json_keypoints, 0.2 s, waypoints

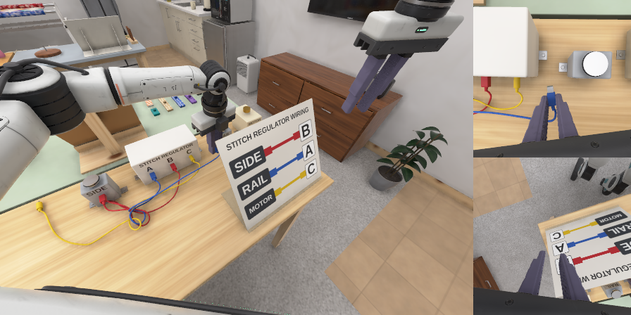R 526 -229 1138, 8 1 -100, -24 97 -1, 28. L 565 132 921, 8 11 -99, 77 -64 -1, 15. Base. Head 6 48. Camera 148 8 1348, 66 7 -74, 11 -99 0
{"right": {"points": [516.5, -230.6, 1257.4, 531.3, -252.2, 1137.9, 519.9, -205.7, 1137.7]}, "left": {"points": [556.1, 118.4, 1040.1, 578.7, 120.5, 921.0, 551.9, 142.9, 921.4]}, "base": [0.0, 0.0, 0.000], "head": [0.106, 0.839]}

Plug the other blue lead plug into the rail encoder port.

{"right": {"points": [516.5, -231.0, 1257.4, 531.2, -252.4, 1137.8, 519.7, -205.9, 1137.7]}, "left": {"points": [587.7, 90.2, 1030.6, 607.5, 95.0, 911.9, 593.8, 109.6, 911.9]}}
